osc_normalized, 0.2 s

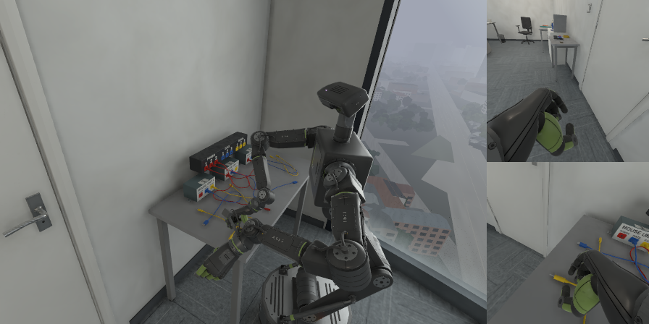R 417 105 785, 10 39 -91, 97 -26 0, 12, tips 18 28 106, 17 66 108, 7 44 74, -10 41 66, -21 39 59. L 477 427 911, 60 -22 -77, -34 -94 0, 12, tips 17 -28 106, 18 -66 108, 7 -44 74, -10 -41 66, -21 -39 60. Base. Camera 288 983 1609, 11 -88 -46, -99 -15 5

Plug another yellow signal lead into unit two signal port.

[0.042, 0.030, -0.045, -0.002, -0.012, 0.015, 0.86, -0.004, 0.035, -0.014, 0.009, -0.037, -0.019, 0.000, 0.000, -0.013, 0.000, 0.000, -0.013, 0.000, 0.000, 0.000, 0.000, 0.000, 0.000, 0.000, 0.000, 0.000, 0.75, 0.000, 0.000, 0.000, 0.000, 0.000, 0.000, 0.000, 0.000, 0.000, 0.000, 0.000, 0.000, 0.000, 0.000, 0.000, 0.000, 0.000, 0.000]
